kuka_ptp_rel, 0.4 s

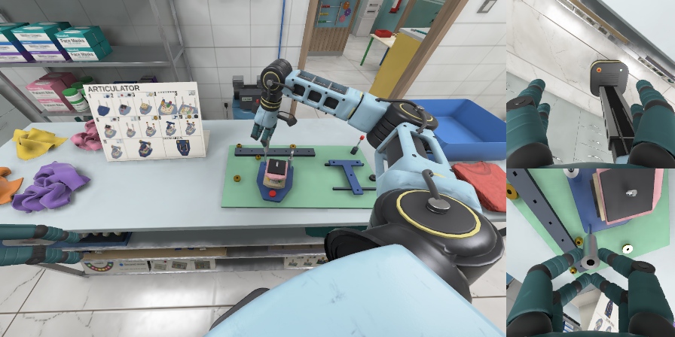R joints 72 66 -66 96 -96 90 88, 510 -338 158, 12 8 -99, -51 86 1, 15, tips 19 -16 130, 19 16 131, -19 6 128, -19 -6 127. L joints 125 65 -100 128 -65 98 -27, 350 216 275, 0 0 -100, 0 -100 0, 112, tips 19 66 131, 19 -66 131, -19 -66 131, -19 66 131. Torso joints 738. Base. Head -33 50. Camera 118 -43 574, 54 -35 -76, -55 -84 0

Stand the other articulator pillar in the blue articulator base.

R: PTP_REL {A1 -6.50, A2 -0.54, A3 -2.64, A4 -1.39, A5 -3.49, A6 -8.44, A7 -0.73}
R: GRIP(0.4)
